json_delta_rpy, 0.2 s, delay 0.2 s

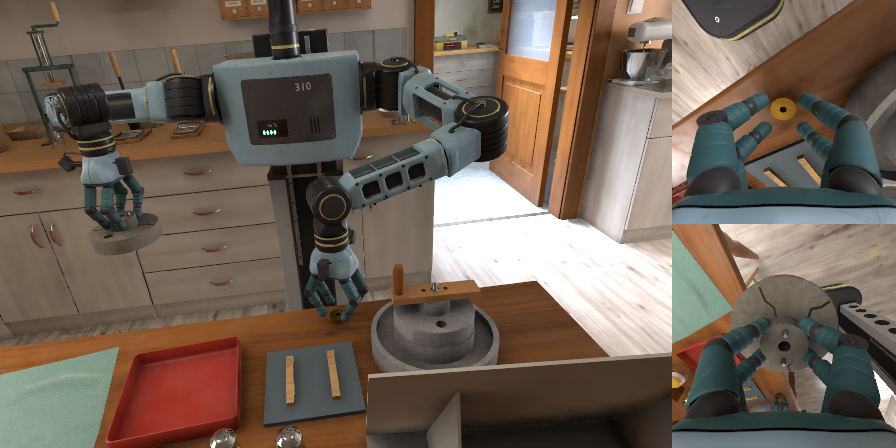R 309 -337 964, 0 0 -100, -98 18 0, 26, tips 18 -21 130, 19 22 131, -19 25 131, -19 -24 131. L 410 81 794, 0 0 -100, 43 90 0, 31, tips 19 23 131, 19 -24 131, -19 -22 131, -19 23 131. Base. Camera 1075 114 1288, -90 -3 -43, 0 100 -7

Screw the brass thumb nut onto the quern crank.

{"right": {"grip": 0.10}, "left": {"position": {"x": -0.8, "y": 0.3, "z": -1.0}, "grip": 0.21, "thumb": {"thumb_x": 0.0, "thumb_y": -1.0, "thumb_z": 0.5}, "index": {"index_x": 0.0, "index_y": 1.9, "index_z": -0.3}, "middle": {"middle_x": 0.0, "middle_y": 1.1, "middle_z": 0.3}, "ring": {"ring_x": 0.0, "ring_y": -1.8, "ring_z": -0.3}}}
